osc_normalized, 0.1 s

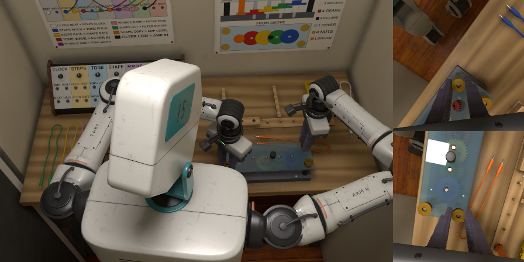R 435 -347 93, 0 0 -100, 98 21 0, 27. L 327 -111 93, 0 0 -100, 59 81 0, 25. Base. Camera -299 -128 1178, 56 10 -82, 13 -99 -3

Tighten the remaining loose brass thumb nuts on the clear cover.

[0.000, 0.000, 0.000, 0.001, 0.000, -0.275, 0.43, 0.000, 0.000, 0.000, -0.007, -0.008, -0.278, 0.44, 0.000, 0.000, 0.000]
